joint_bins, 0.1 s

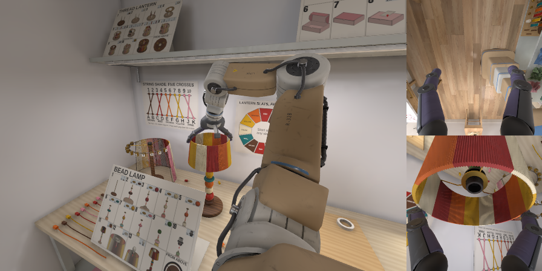R joints 19 134 -21 98 -68 15 63, 264 -700 347, 25 -45 -86, 87 49 0, 126, tips 0 -91 134, 0 91 135. L joints 139 27 -137 75 -83 44 -147, 435 362 296, 0 0 -100, 0 -100 0, 126, tips 0 75 146, 0 -74 147. Torso joints 482. Base. Head -69 19. Camera 56 -88 594, 34 -88 -33, -93 -36 0

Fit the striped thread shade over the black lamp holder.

128 127 127 129 128 127 128 255 128 128 128 128 128 128 128 128 128 128 128 128 128 255 128 128 128 128 128 128 128 128 128 128 128 128
